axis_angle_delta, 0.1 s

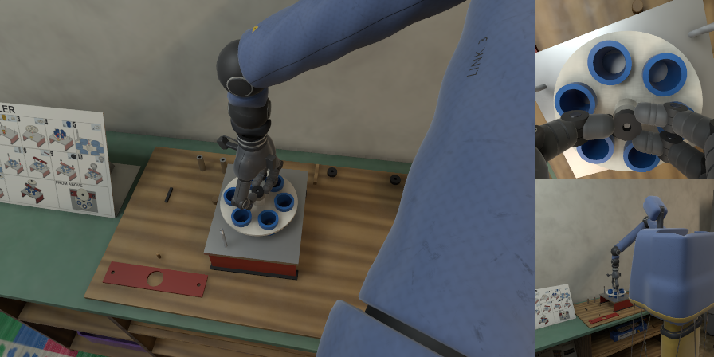R 659 -140 171, -2 1 -100, 88 -48 -2, 17, tips 0 -21 157, 15 18 158, -15 19 159. Camera 141 -215 907, 61 6 -79, 4 -100 -4

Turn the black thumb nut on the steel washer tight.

position: 0.0 0.0 0.0; rotation: -0.02 0.01 -1.00 22.5; gripper: 0.2; thumb: 0.0 0.8 -0.3; index: 0.0 -0.5 -0.2; middle: 0.0 -0.5 -0.2
